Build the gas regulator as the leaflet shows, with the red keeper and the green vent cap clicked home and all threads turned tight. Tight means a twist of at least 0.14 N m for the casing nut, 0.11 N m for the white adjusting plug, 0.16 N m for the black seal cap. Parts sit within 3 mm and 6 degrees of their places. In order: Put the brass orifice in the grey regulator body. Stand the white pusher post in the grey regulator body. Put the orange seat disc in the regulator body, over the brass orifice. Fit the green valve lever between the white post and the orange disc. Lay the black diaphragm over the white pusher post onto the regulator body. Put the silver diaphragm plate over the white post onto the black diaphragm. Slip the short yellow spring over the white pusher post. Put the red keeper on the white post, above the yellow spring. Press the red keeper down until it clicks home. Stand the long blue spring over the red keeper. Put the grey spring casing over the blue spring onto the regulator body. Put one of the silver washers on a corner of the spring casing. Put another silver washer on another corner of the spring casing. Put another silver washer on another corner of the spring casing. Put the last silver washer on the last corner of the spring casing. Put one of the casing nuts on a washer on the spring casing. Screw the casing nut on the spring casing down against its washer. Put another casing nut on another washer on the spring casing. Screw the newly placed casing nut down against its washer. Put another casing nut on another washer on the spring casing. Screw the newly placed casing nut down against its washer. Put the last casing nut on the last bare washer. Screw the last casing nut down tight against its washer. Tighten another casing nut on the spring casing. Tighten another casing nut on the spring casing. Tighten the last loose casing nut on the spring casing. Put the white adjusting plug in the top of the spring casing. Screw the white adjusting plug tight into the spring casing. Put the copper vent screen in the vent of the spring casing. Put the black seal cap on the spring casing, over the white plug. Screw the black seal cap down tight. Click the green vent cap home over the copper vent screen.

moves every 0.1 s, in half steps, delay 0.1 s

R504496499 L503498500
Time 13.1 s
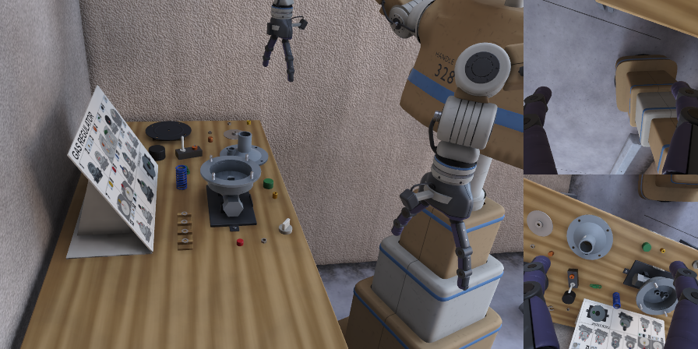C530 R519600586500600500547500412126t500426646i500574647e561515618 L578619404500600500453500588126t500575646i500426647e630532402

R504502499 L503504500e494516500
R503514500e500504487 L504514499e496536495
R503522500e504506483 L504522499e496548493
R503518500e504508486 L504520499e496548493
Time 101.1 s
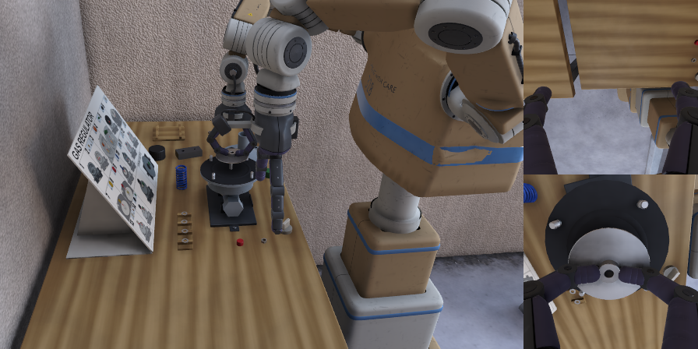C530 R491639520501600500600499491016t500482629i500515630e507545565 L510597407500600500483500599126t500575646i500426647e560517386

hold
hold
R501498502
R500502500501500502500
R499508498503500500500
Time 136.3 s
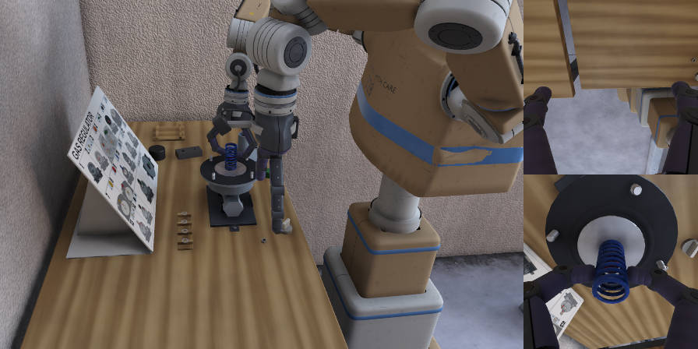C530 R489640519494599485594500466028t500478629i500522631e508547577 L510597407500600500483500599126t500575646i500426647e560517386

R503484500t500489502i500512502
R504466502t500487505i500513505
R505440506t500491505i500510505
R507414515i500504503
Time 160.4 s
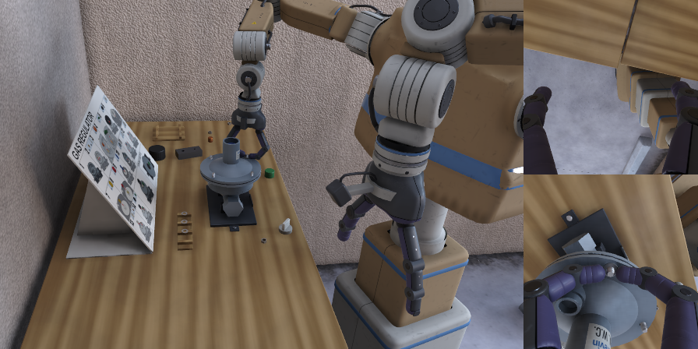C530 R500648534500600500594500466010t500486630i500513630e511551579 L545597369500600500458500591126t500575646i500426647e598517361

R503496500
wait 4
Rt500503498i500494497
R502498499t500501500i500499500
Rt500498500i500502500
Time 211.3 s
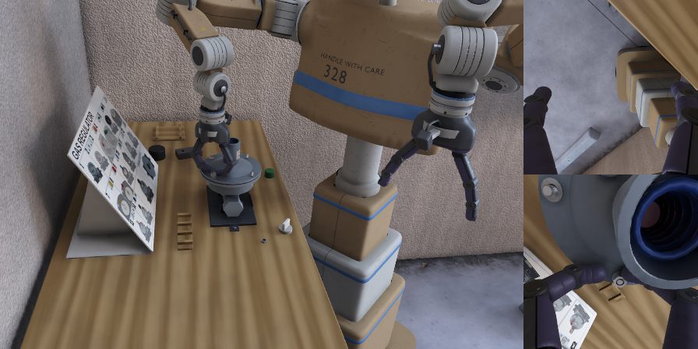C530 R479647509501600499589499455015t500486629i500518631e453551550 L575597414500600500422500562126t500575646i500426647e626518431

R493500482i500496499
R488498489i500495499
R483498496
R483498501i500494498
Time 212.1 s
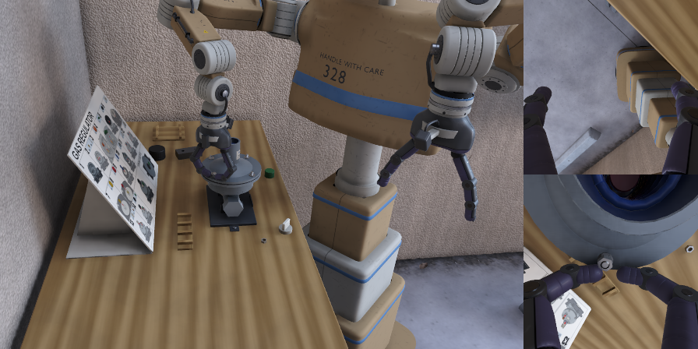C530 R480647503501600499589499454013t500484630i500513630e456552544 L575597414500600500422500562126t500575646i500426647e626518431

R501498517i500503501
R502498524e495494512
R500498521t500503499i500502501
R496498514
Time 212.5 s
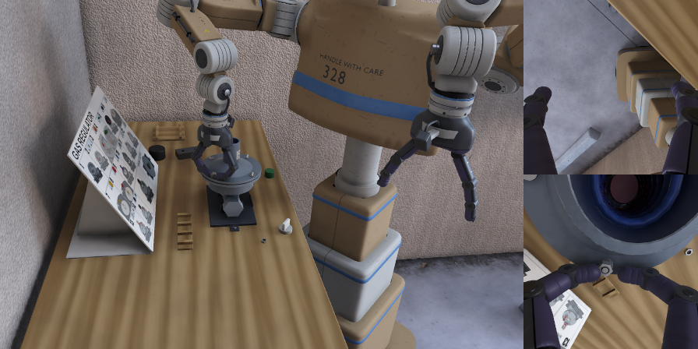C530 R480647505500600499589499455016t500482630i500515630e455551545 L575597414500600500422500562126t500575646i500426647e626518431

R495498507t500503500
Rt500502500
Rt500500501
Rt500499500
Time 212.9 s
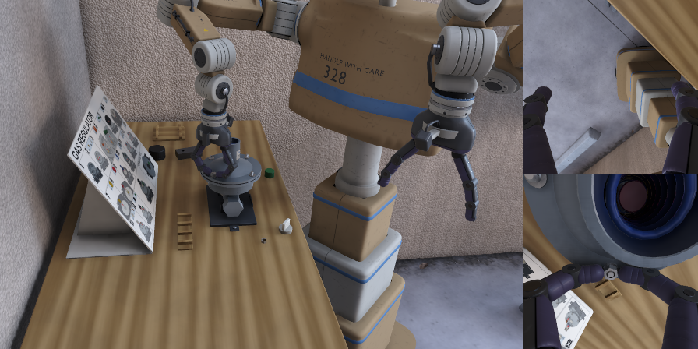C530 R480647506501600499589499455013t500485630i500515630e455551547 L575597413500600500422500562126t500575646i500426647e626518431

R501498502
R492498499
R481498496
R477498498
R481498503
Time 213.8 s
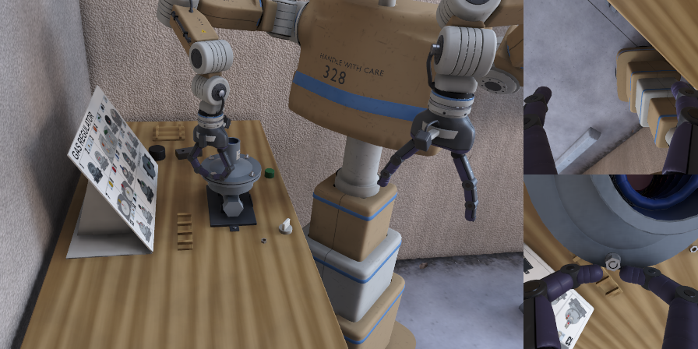C530 R480647503501600499589499454015t500484630i500516631e456551544 L575597414500600500422500562126t500575646i500426647e626518431

R503498516
R504498523t500503499i500501500
R509498523t500504498
R516498518
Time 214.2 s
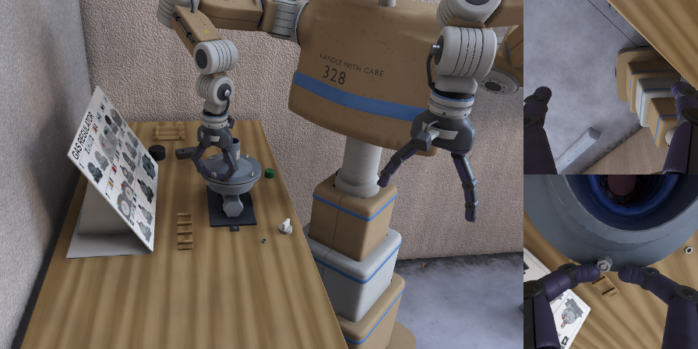C530 R480647504500600499589499455017t500481631i500515631e455551545 L574597413500600500422500562126t500575646i500426647e626518431

R519498510
R520498502t500505498
R495498510t500506497
R463498521t500507497
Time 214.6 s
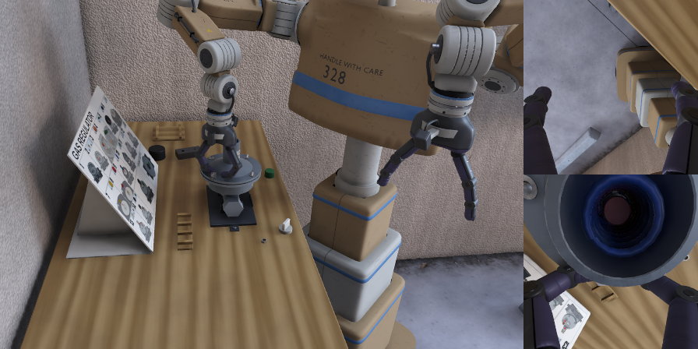C530 R483647507500600499589499454018t500481631i500516631e455552545 L574597414500600500422500562126t500575646i500426647e626518431

R465498517t500505497
R491498502t500499501
R501498489t500497502i500495499
R500498484i500494498
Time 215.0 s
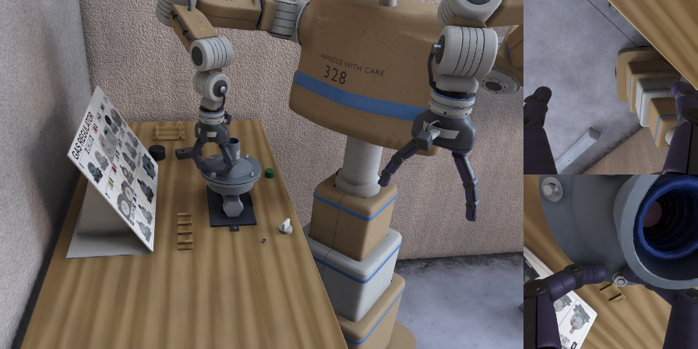C530 R478647509501600499589499455016t500487628i500520632e453552550 L575597414500600500422500562126t500575646i500426647e626518431

R494498484e509496482
R487498488t500499500i500494498
R482498494
R484498503i500494497
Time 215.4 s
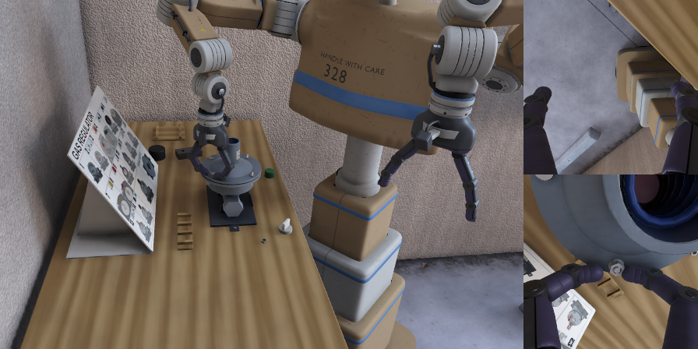C530 R477647506501600499589499455017t500484630i500518632e454551547 L575597413500600500422500562126t500575646i500426647e626517431

R509498495i500493497
R543498482i500493497
R539496488i500495498
R513496502i500501501
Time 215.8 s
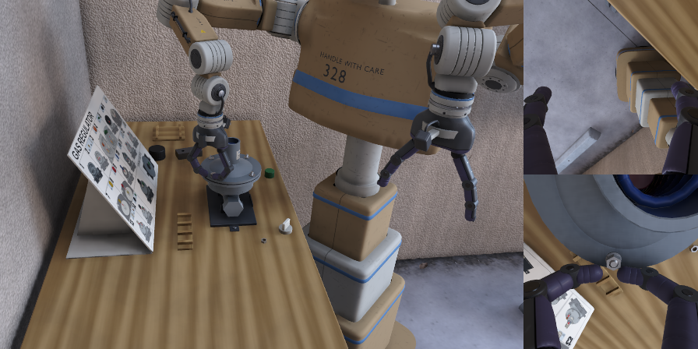C530 R479648503501600499589499454012t500484630i500513629e456552544 L574597414500600500422500562126t500575646i500426647e626517431

R501498517i500503501
R502498524t500503499
R509498523i500503501
R514498517t500504498
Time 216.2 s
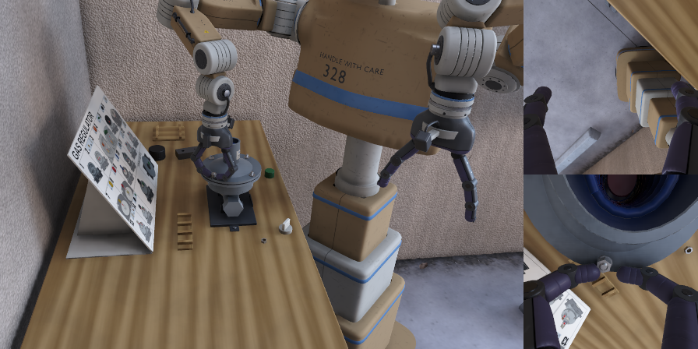C530 R480647504500600499589499455016t500481631i500514630e455552545 L574597413500600500422500562126t500575646i500426647e626517431

R519498510
R520498502t500505497
R495498510t500506497
R463498521t500507497
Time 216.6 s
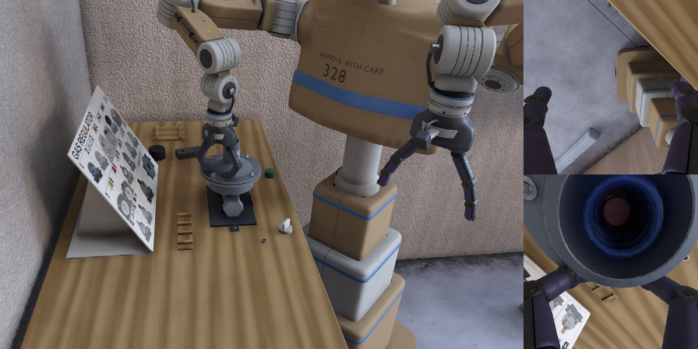C530 R483647507500600499589499454018t500481631i500516631e455552545 L574597414500600500422500562126t500575646i500426647e626517431

R465498517
R490498501t500499501
R501498489t500497502i500496499
R499498483i500495498e509494482
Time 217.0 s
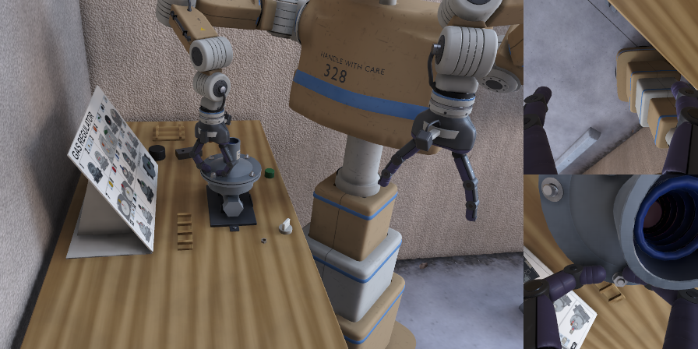C530 R479647509501600499589499455016t500487629i500519632e453552550 L575597414500600500422500562126t500575646i500426647e626517431

R493498485i500495498
R487496488i500495498
R483496496i500494498
R483498501
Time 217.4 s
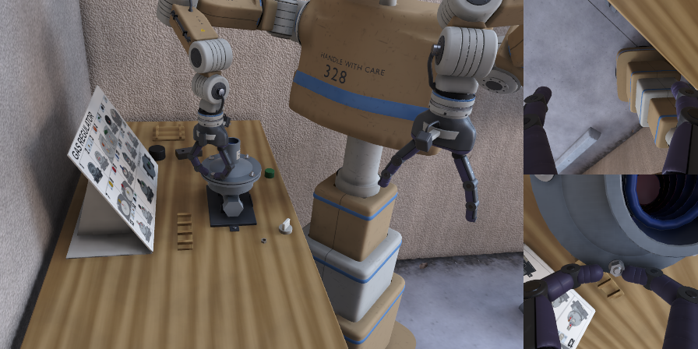C530 R477647506501600499589499455017t500484630i500518631e454551548 L575597413500600500422500562126t500575646i500426647e626518431

R509498495i500493497
R543498482i500492497
R541498486
R514498501i500501501
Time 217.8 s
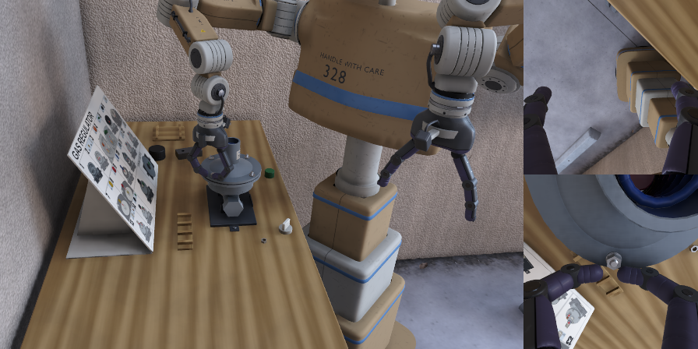C530 R479647503501600499589499454012t500484630i500513629e456551544 L574597414500600500422500562126t500575646i500426647e626518431

R501498517i500504501
R502498524t500502499
R509498526
R517498520t500503498
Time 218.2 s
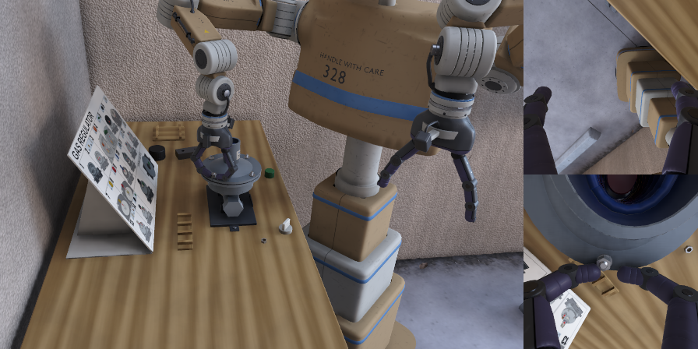C530 R480647504500600499589499455016t500482631i500514630e455551545 L574597413500600500422500562126t500575646i500426647e626518431

R519498510t500504498
R520498502
R494498508t500506497
R461498520
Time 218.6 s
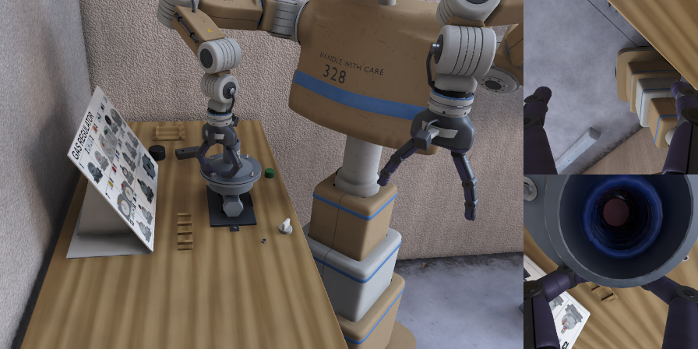C530 R483647507500600499589499454018t500480631i500515630e455552545 L575597414500600500422500562126t500575646i500426647e626518431

R465498517t500505498
R490498503t500499501
R501498489i500496499
R500498482t500497501i500495499
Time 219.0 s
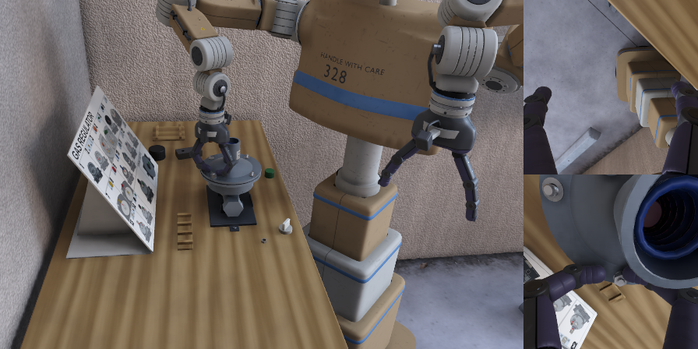C530 R478647510501600499589499455015t500487629i500519631e453552550 L575597414500600500422500562126t500575646i500426647e626518431

R492498481
R487498485i500495499e504494492
R482498494i500494499
R484498503
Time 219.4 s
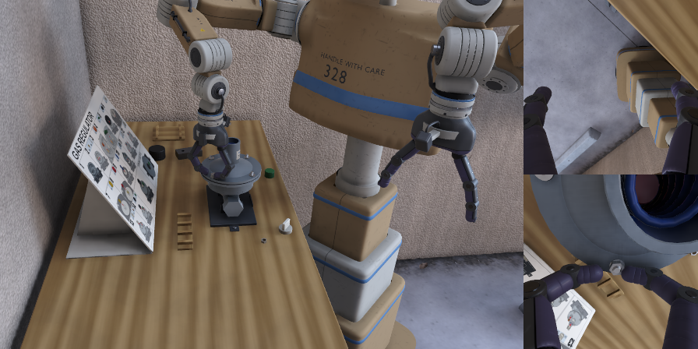C530 R477647506501600499589499455017t500484630i500518631e454551548 L575597413500600500422500562126t500575646i500426647e626518431

R510500497
R540500482i500492497
R538500486
R514496501i500500499
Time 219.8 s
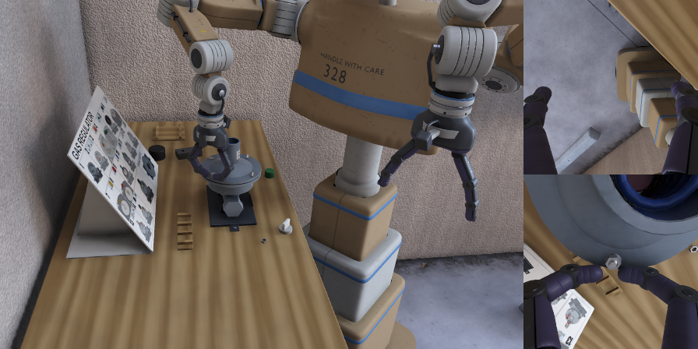C530 R479647503501600499589499454013t500484630i500513630e456552544 L575597414500600500422500562126t500575646i500426647e626518431

R502498514i500503501
R502500521t500504499
R501498520t500504499i500503501
R496498514t500504499
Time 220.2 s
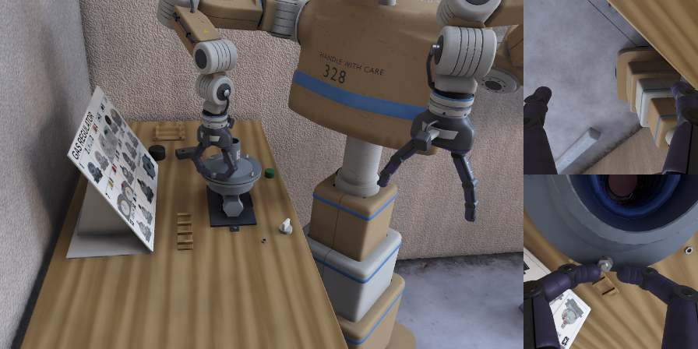C530 R480647504500600499589499455016t500482631i500514630e455552545 L575597413500600500422500562126t500575646i500426647e626518431

R494498508t500504499
hold
Rt500501500
Rt500499500
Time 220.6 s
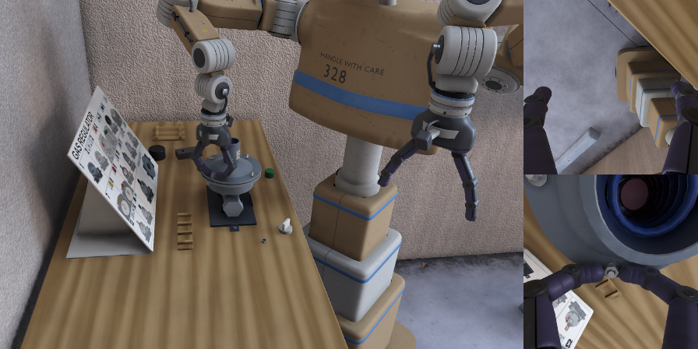C530 R479647506501600499589499455013t500486630i500516631e454552547 L575597413500600500422500562126t500575646i500426647e626518431

R501496502t500495500i500503500
R501480502
R503460500500498500500
R525460484500488500500
R556472461499476498500e531478447
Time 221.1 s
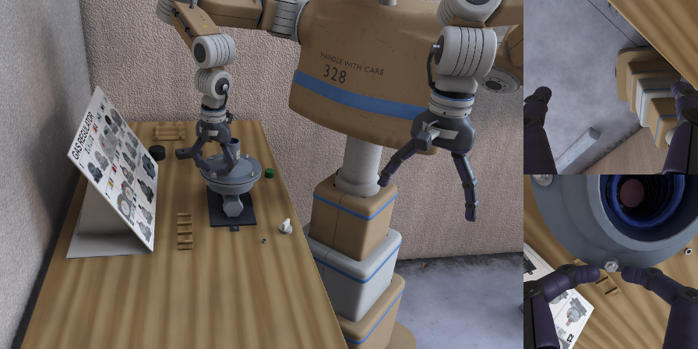C530 R479644506501600499589499455020t500481630i500518631e455549548 L575597413500600500422500562126t500575646i500426647e626518431

R580508443500468500500
R589544435500466503500
R595564433498464501500
R595570433500462500500
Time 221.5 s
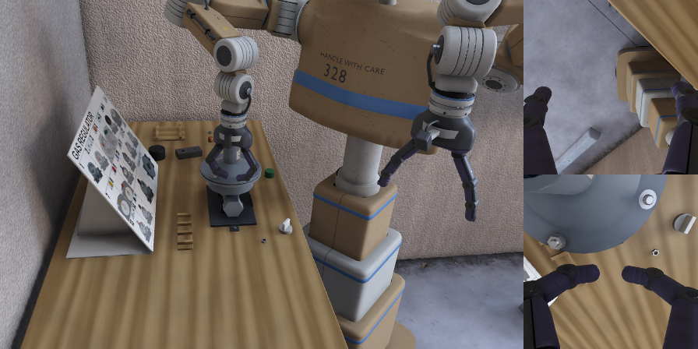C530 R494645495500600499597499475021t500481630i500519631e464550532 L575597413500600500422500562126t500575646i500426647e626517431

R580580446500468500500
R560594460498476501500e571568445
R536586477497486500500e548558470
R512560492
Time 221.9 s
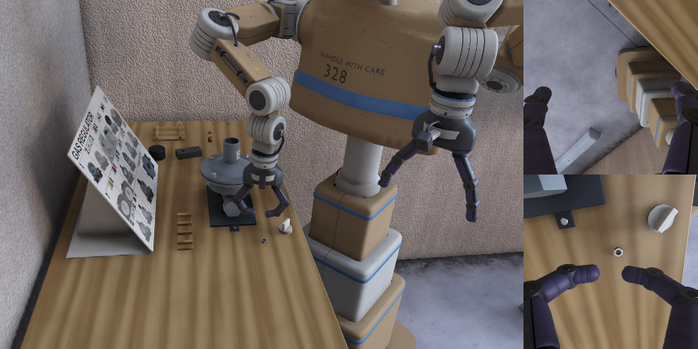C530 R511663482500600501600500498021t500481630i500519631e481563515 L575597413500600500422500562126t500575646i500426647e626518431

R498534501
hold
hold
hold
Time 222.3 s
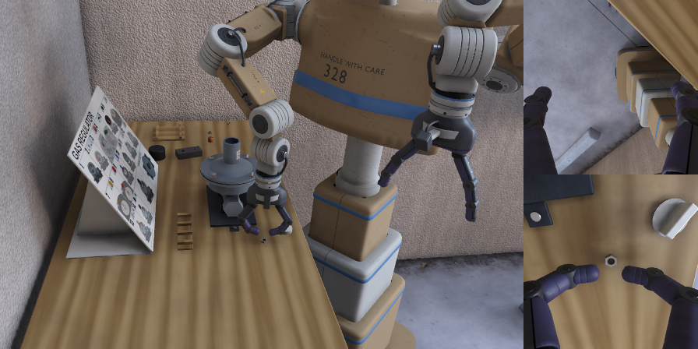C530 R513672481501600500600499500021t500481630i500519631e484569513 L575597413500600500422500562126t500575646i500426647e626517431

R500498503
hold
hold
R498498504
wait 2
R501514502500496500500
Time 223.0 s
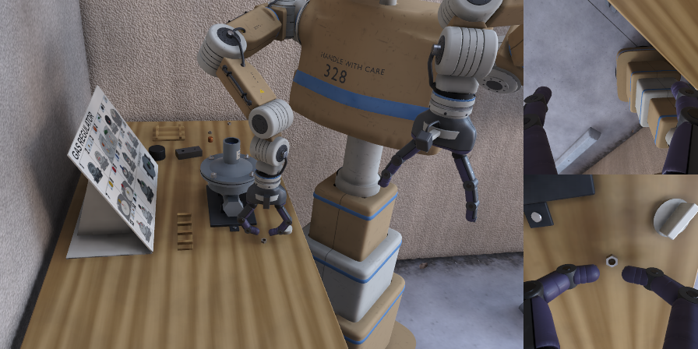C530 R513672481500600499600500500021t500481630i500519631e484569514 L575597413500600500422500562126t500575646i500426647e626517431

R503530503501492502500
R503528503
R500518503
R500508503
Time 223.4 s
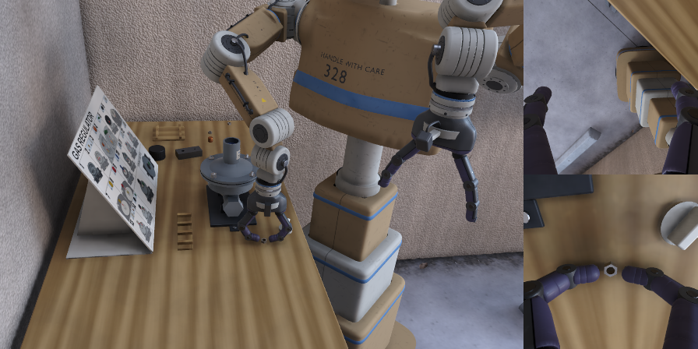C530 R513677481500600500600500504021t500481630i500519631e486573513 L575597413500600500422500562126t500575646i500426647e626518431

R500502503
hold
Rt500500501
Rt500506501i500496501
hold
Ri500496501
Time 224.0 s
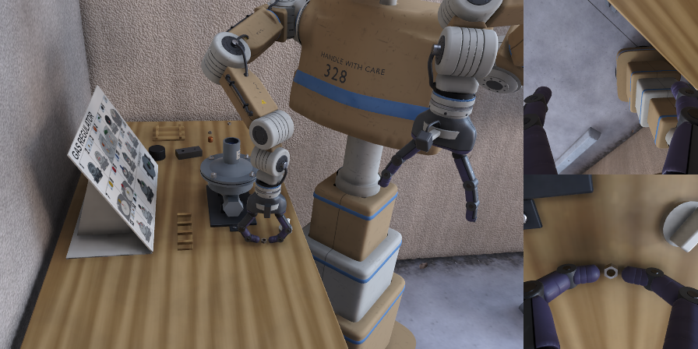C530 R513678481500600500600500504019t500482630i500518630e486573513 L575597413500600500422500562126t500575646i500426647e626518431

Rt500502500i500496500
Rt500502500i500496500
Rt500498500i500500501
Rt500499499i500498499
Rt500501499i500495498
Rt500504498i500494497
